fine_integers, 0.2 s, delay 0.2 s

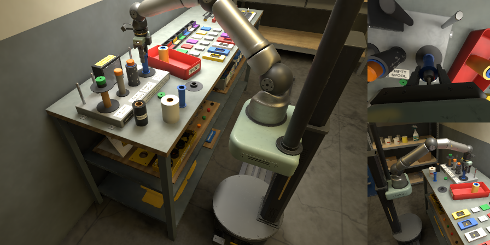R 685 -111 990, 0 0 -100, 21 -98 0, 41. Base. Camera 21 812 1546, 32 -67 -67, -91 -42 -1
68502,-11088,99011,-31232,-3371,11,4061,0,0,0

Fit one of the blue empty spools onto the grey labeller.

68503,-11097,98929,-31230,-3367,33,5584,0,-16,0
